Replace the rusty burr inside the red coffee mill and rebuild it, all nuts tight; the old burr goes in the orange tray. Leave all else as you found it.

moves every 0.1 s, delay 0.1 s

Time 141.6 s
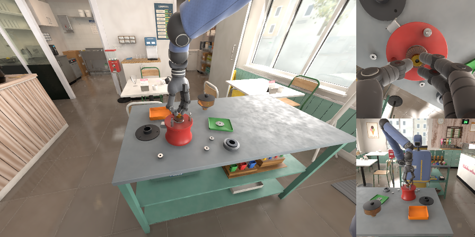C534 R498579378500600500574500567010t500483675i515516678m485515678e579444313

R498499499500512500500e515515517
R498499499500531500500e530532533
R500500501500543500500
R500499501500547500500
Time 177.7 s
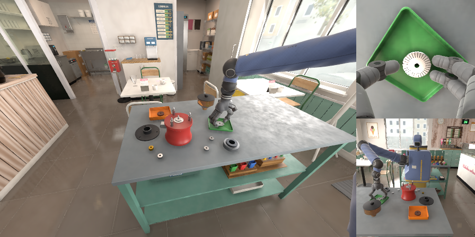C534 R568620407500600500410500456056t500460664i515538666m485538666e638500330

R499503499e505513503
R499499499t500500501e498499501
hold
hold
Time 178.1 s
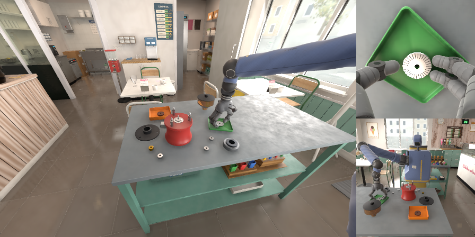C534 R568620407500600500410500456056t500460664i515538666m485538666e640502331

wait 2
Rt500500501
Rt500505495i500495494m500495494
R499501498t500506498i500496499m500496499
Rt500510496i500493498m500493498
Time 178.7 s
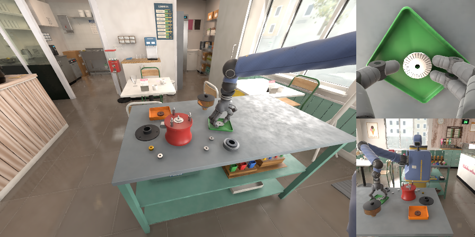C534 R568620407500600500410501456056t500460664i515538666m485538666e639502331

R499499499t500511496i500492499m500492499
Rt500508497i500493498m500494498
Rt500503499i500496499m500496499
Rt500499501i500499499m500499499
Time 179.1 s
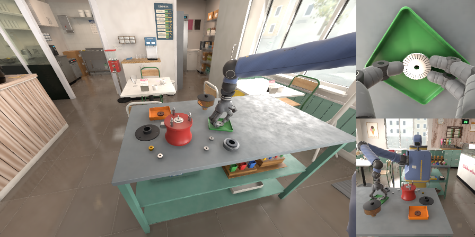C534 R568621407500600500410500456042t500468660i515533663m485532663e640502331

Rt500497501i500501500m500501500
Rt500498501m500502500
Rt500502497i500498496m500498496
hold
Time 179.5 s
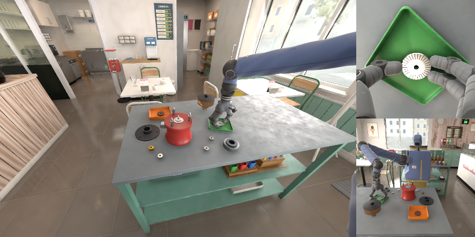C534 R568621407500600500410500456045t500466661i515533663m485533663e640502331

Rm500497497
Rt500504499i500496499m500496499
hold
Rt500505499i500495499
Rt500506499m500495499
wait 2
R499494499t500507497i500494498m500494498
R498488499
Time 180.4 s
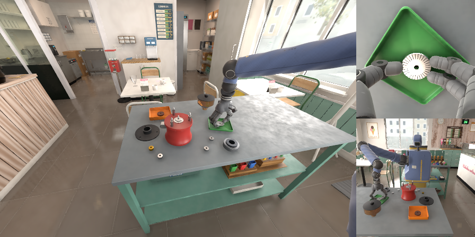C534 R568621407500600500410500456043t500467659i515533661m485532661e640502331

R495478498
R491469495500501500500t500508497i500492498m500493498
R482463491e492483496
R473459489500501500500t500510496m500492497e486479498
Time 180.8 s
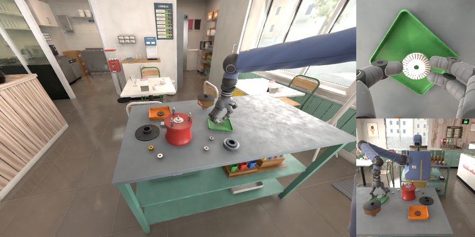C534 R566613406500600500410500457043t500467659i515532661m485532661e639499329

R468459487500502500500e484480500
R467461487499502500500i500491497m500491497e484481501
R468461486499502500500e483481500
R467461486500502500500t500512495i500490496m500490496e478472496
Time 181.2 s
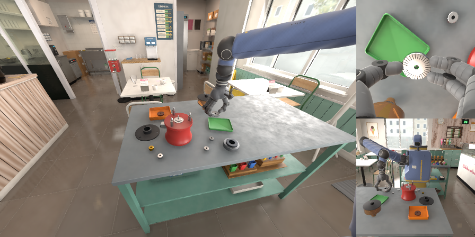C534 R553596401500600500409500459043t500467659i515532661m485532661e633489328

R465462485500502500500e474466493
R463464485500502500500e475472495
R460472483499502500500t500513494i500489496m500489495e477483501
R457480482499502501500e477488505
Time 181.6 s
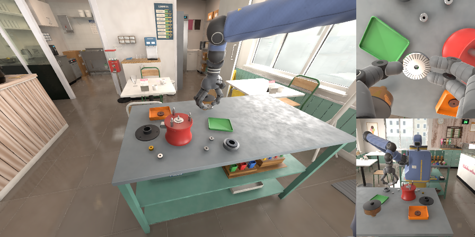C534 R538579395500600501408501462042t500467660i515532661m485532661e622475326

R454489481e476492509
R452494480500502500500e475495512
R451497479500502500500e473497513
R454498480500502501500e475498511
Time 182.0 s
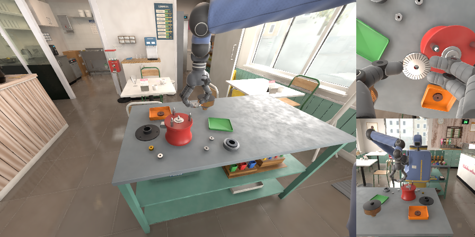C534 R518574387501600500406501465042t500467660i515532661m485532661e610470329

R461500483e479500511
R470504486499501501500e483503511
R480512491e490507511
R490517495
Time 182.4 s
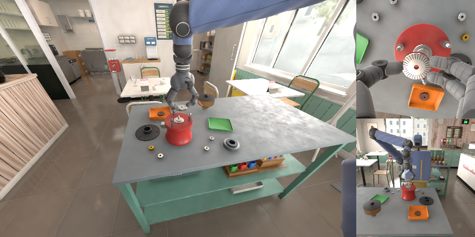C534 R503575380500600500406501467042t500467660i515532661m485532661e599468333

R497515498
R499511499
R499505498
hold
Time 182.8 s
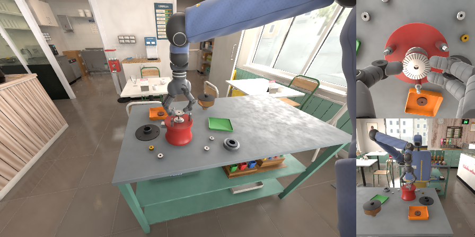C534 R499582379500600499406500467042t500467660i515532661m485532661e598472337

hold
hold
hold
R498499500501501500500
R498500500
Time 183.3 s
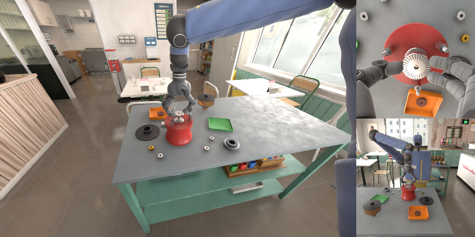C534 R499583379500600500406500467042t500467660i515532661m485532661e598472337

R498502499
R499503498
R499503498
R499503499
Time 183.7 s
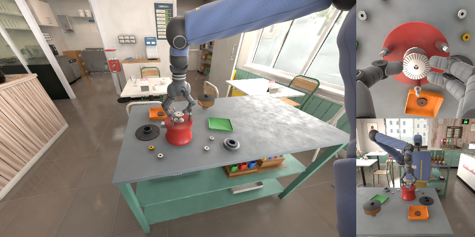C534 R499584379500600500405500468042t500467660i515532661m485532661e598473338

R499503499
R499504499
R499504499
R499503499
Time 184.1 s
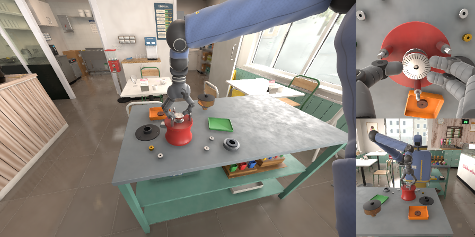C534 R499586379500600500405500468042t500467660i515532661m485532661e598474339

R499503499
R499503499
R499503499
R499504498
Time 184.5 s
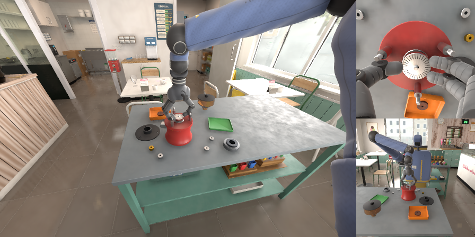C534 R499589379500600500405500468042t500467660i515532661m485532661e598475340

R499504498
R499503499
R499498499
hold
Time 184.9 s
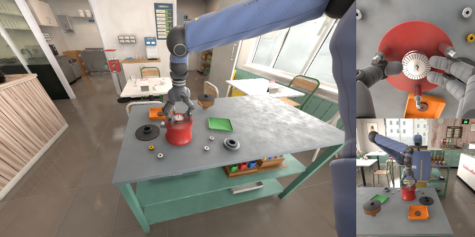C534 R499590379500600500405500468043t500467659i515532661m485532661e598476341

hold
hold
hold
hold
R499499499t500509496i500493498m500492497
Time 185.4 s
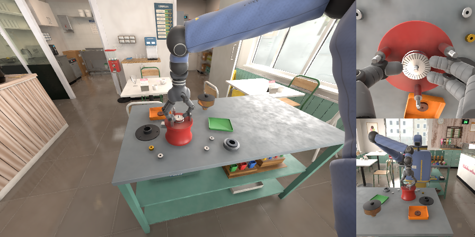C534 R499590379500600500405500468043t500467659i515532661m485532661e598476340

Rt500502499i500498499m500498499
Rt500499500i500501500m500501500
Rt500497500i500503500m500503500
Rt500496500i500504501m500504501
Rt500494504i500506505m500506505
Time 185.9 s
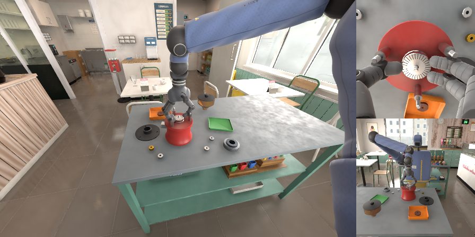C534 R499590379500600500405500468044t500466659i515533661m485532661e598476340

Rt500495505m500505506
Rt500497504i500503504
hold
Rt500501500
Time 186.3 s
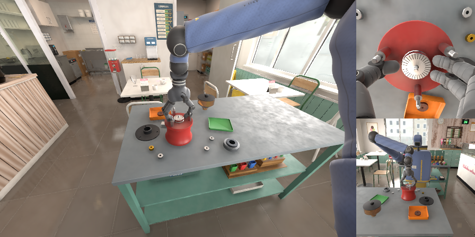C534 R499590379500600500405500468056t500460664i515539666m485539666e598476340

R499497498
R499492498m500500499
R499485499t500499501
R499476499t500499501
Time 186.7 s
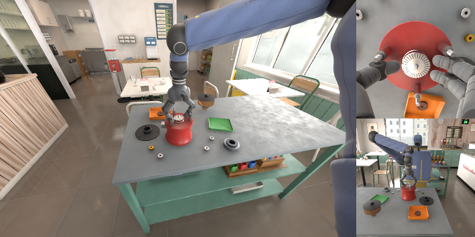C534 R499589379500600500405500468055t500461664i515539666m485539667e599476340

R499470499
R499469499e497483487
R499474499e494478483
R499480499e493481485
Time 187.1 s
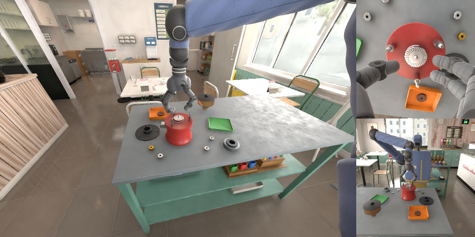C534 R499577379499600500405500468056t500460665i515539666m485539666e598470335

R499487499e495487490
R500494499
hold
R499499499
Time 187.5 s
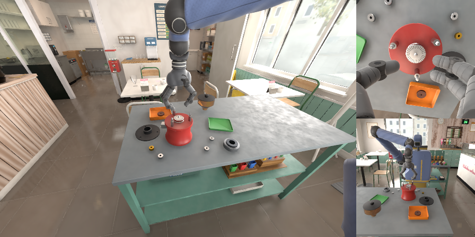C534 R499572379500600500405500468056t500460665i515539666m485539666e597463330

hold
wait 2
R499499498
hold
hold
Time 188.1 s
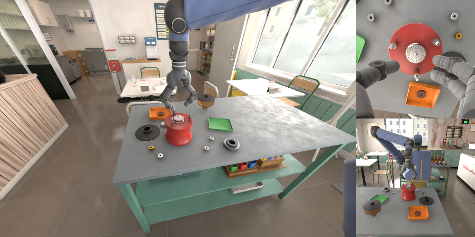C534 R499572379500600500405500468056t500460665i515539666m485539666e596463330

hold
Rt500496503i500503503m500504503
Rt500482511i500517510m500517511
Rt500464514i500536514m500536514
Rt500460510i500545509m500544509
Rt500467502i500531503m500531503
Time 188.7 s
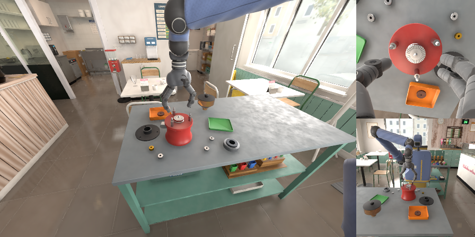C534 R499572379500600500405500468106t500435678i515564679m485564679e596463330

Rt500482498i500517498m500516499
Rt500491498i500507499m500507499
Ri500504499
hold
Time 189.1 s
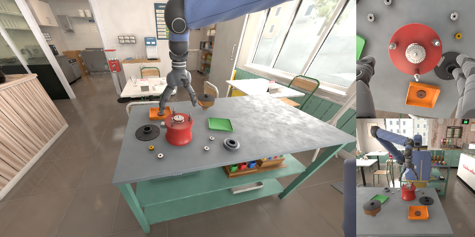C534 R499572379500600500405500468152t500409677i515590678m485589678e596463330

Rt500501500i500498500m500499500
R494499496500496500500t500510500i500490500m500490500
R488499491500491500500t500512500i500488500m500488500
R477498484500483499500t500511499i500489499m500489499
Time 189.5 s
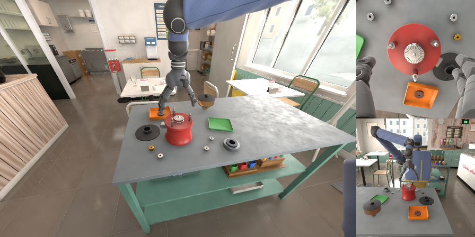C534 R497572378500600500407500464148t500414677i515584679m485584679e596463330

R466498478500474500500t500508499i500490499m500490499e475491500
R458498473500469500500t500507500i500489500m500489500
R456498471500468500500t500506500i500488500m500488500
R456499471500468500500t500506500i500488500m500488500
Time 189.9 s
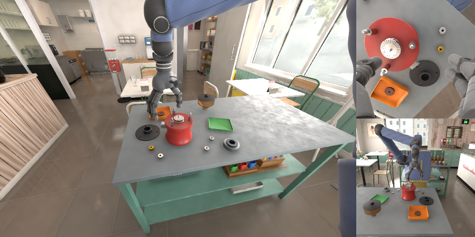C534 R482571368500600500429501430123t500425677i515570678m485571678e585459330

R459501473500468501500t500507500i500488500m500488500e469492499
R465506477500468501500t500508500i500488500m500488500e472494499
R473514481500468501500t500508500i500488500m500488500e477500503
R482528488500468501500t500509500i500488500m500488500e482507510
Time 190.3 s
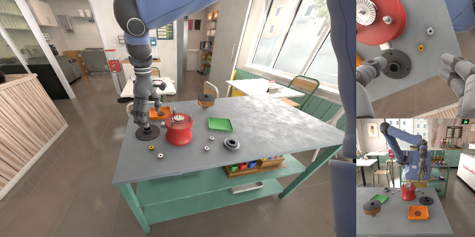C534 R465574358501600501471501404100t500433677i515556678m485556678e570455330

R490540493500467501500t500509500i500488500m500488500e485513515
R496547497500468500500t500509500i500488500m500488500e488517518
R499550498500468500500t500509500i500488500m500488500e487519519
R499544498500469501500t500509500i500488500m500488500e488516517
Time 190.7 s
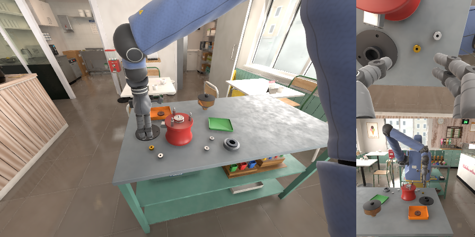C534 R462590355501600500516500401079t500443677i515544678m485544678e562459335

R500538498500469501500t500511500i500488500m500488500e489514514
R500527499500475500500t500512500i500488500m500488500e491511510
R499517499500484500500t500512500i500490500m500489500e494508506
R499508499501491501500t500512500i500495500m500495500
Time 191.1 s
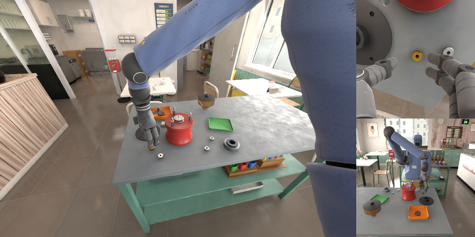C534 R462608355501600500560499420050t500456677i515529678m485529678e556464340

Rt500512500i500496500m500496500
R500499498500500500500t500513500i500498500
Rt500503499i500496499m500496499
Rt500502500i500499500m500499500
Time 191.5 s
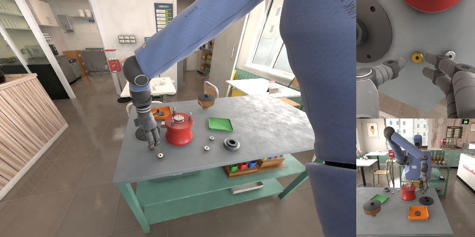C534 R462609355500600500564500423030t500471677i515524678m485524678e556465341

R499503499t500503499i500498499m500498499
R500508499t500509498i500496499m500496499
R501513499t500504500i500501500m500501500
R500516499t500503500i500498500m500498500
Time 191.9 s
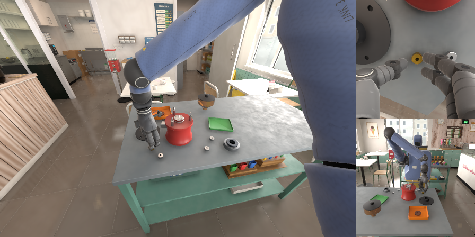C534 R462611355500600500564500423025t500474676i515522677m485522677e555466342

R499514499t500499501i500502501m500502501
R499509499
R500504499
hold
